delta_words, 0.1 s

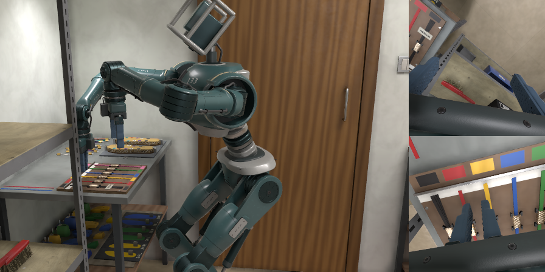R -451 526 1524, 0 100 0, 12 0 99, 15. L -270 351 1288, 0 100 0, 34 0 -94, 110. Base. Camera 582, 0 26 97, 100 0 0

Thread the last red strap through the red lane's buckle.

R left 57 down 1 near 32 tipaway 0 L right 0 tipaway 0 B500500500
